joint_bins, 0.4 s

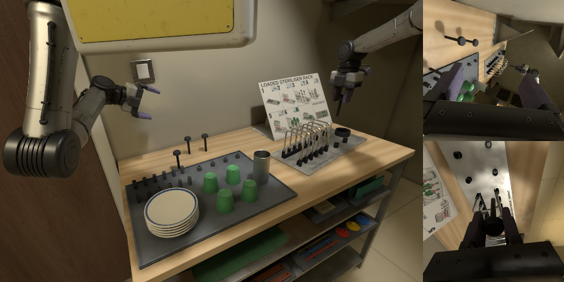R joints 66 64 -92 87 81 -67 -109, 495 -462 234, 0 0 -100, -72 -69 0, 30. L joints -33 0 25 136 69 -72 21, 277 248 266, 65 -61 -45, 24 -39 89, 94. Torso joints 579. Base. Camera -401 -181 474, 86 25 -45, 25 -97 -6

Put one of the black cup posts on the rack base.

116 116 123 95 134 147 108 70 128 128 128 129 128 128 129 255 127 128 128 128
